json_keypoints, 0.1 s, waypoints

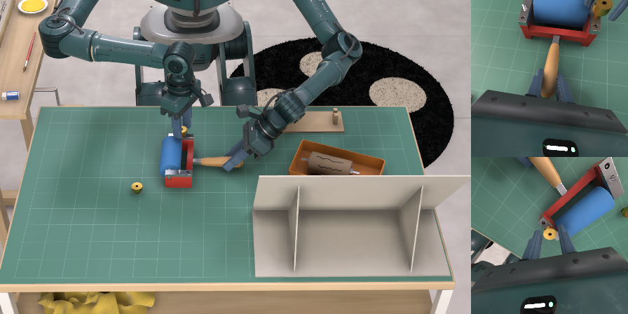R 464 -62 70, 1 0 -100, 82 -58 1, 32. L 540 44 19, 6 -69 -72, -98 11 -18, 25. Base. Camera 1904 -114 1344, -72 9 -69, 11 99 2
{"right": {"points": [463.0, -61.8, 189.5, 442.7, -46.9, 69.3, 485.5, -77.3, 69.8]}, "left": {"points": [533.5, 127.2, 105.3, 518.5, 46.7, 14.8, 562.4, 41.9, 22.9]}, "base": [0.0, 0.0, 0.000]}

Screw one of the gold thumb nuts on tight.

{"right": {"points": [462.8, -62.5, 190.1, 441.7, -48.5, 69.9, 485.7, -77.2, 70.3]}, "left": {"points": [533.7, 126.6, 105.7, 530.7, 45.1, 17.1, 550.6, 43.0, 20.7]}, "base": [0.1, -0.4, 0.000]}
